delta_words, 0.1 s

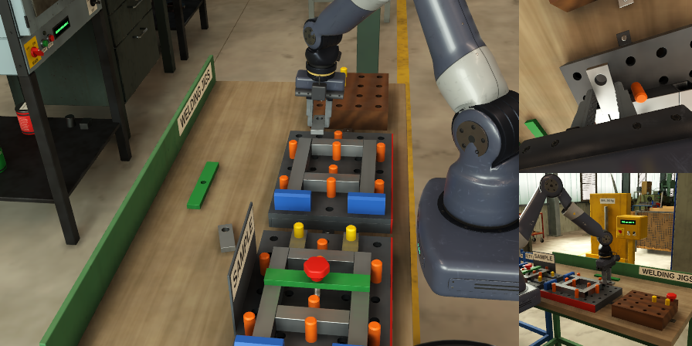R 92 749 1381, -5 100 2, 98 6 -17, 29. Base. Camera 842, -3 54 84, 100 6 0

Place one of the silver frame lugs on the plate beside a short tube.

R right 1 down 6 away 2 close 10 B500500500
